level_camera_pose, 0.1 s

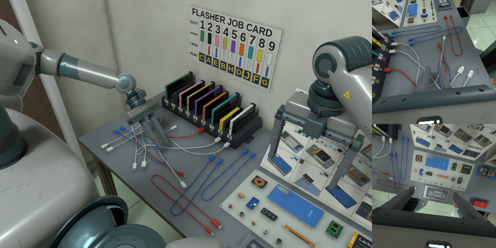R 254 468 410, 0 100 0, 77 0 -64, 128. L -99 710 741, 49 75 -45, -67 0 -74, 24. Base. Camera 756, -1 64 77, 100 1 0
R563617353500600500577500436128 L475678435549575455433500426024 B500500500

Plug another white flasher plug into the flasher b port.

L471678432538574445418499442024
